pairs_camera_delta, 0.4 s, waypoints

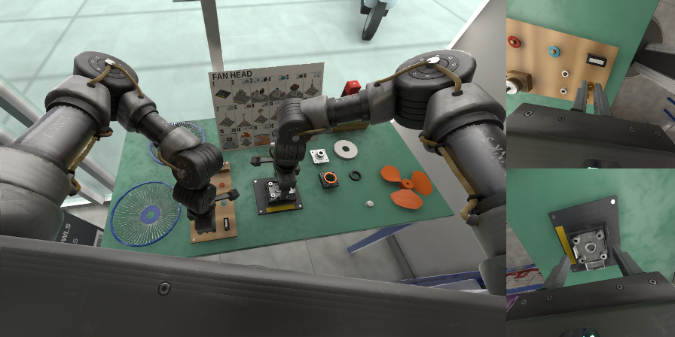R 91 55 698, 0 53 85, -15 -84 52, 78. L -129 166 642, 0 53 85, 16 84 -53, 13. Camera 696, 0 -53 -85

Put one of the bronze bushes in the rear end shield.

R: position x=+146 y=-32 z=+20 rotation rx=-0.1 ry=+0.0 rz=+0.0 grip=-6 | L: position x=+114 y=-65 z=+19 rotation rx=-0.1 ry=-0.1 rz=+0.0 grip=-12
